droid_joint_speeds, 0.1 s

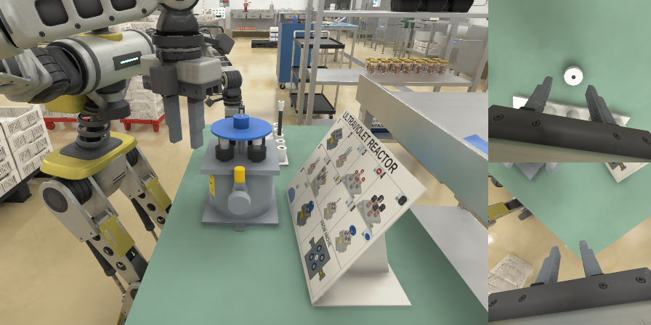R joints 125 60 -106 99 -71 102 -37, 421 -309 332, 0 0 -100, 97 -25 0, 32. L joints 104 87 -130 132 -108 70 63, 278 333 69, 1 0 -100, -26 96 0, 55. Torso joints 372. Base. Camera 641 -725 523, -26 85 -45, 96 29 1

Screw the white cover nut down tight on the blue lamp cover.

[0.00, 0.01, 0.00, 0.02, 0.00, 0.00, 0.01, 0.71, -0.08, 0.05, -0.05, -0.05, -0.09, -0.13, -0.07, 0.50, 0.002, 0.000, 0.000, 0.00]
